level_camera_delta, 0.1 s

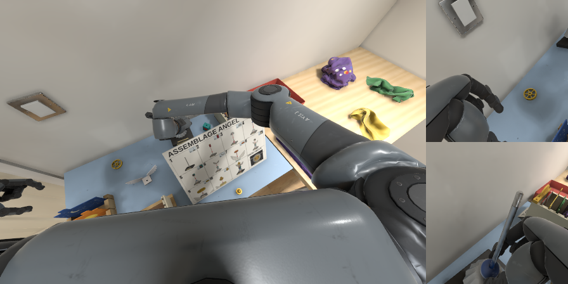R -170 591 410, -30 93 22, 67 4 74, 12, tips 16 26 123, 25 64 125, 6 44 67, -13 42 60. L -558 462 60, 16 99 2, 13 0 -99, 28, tips 17 -16 124, 26 -76 125, 6 -44 74, -13 -40 67. Base. Head -7 61. Camera 682, 0 88 48, 100 0 0

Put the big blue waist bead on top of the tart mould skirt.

R500500500500500500488t501504499i500496499m500500499r500500500 L500500500500500500499t500500500i500500500m500500500r500500499 B500500500
